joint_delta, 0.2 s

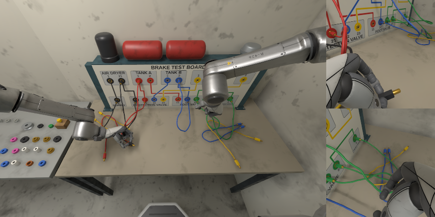R joints 100 60 -106 119 -109 73 6, 555 -199 243, 43 35 -83, 0 -92 -39, 12, tips 16 31 123, 18 71 124, 7 47 80, -11 44 71. L joints 78 63 -121 103 -139 -13 -98, 464 179 69, -31 -49 -81, -85 53 0, 0, tips 18 -39 123, 19 -62 124, 7 -49 68, -11 -47 60. Torso joints 826. Base. Head -1 47. Camera 136 0 704, 68 -1 -74, -1 -100 0

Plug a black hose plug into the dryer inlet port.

R500500500501500501501501t500500500i501500500m500500500r500500499 L543556500564529546509499t503476489i505521487m500500500r500500500 B500500500
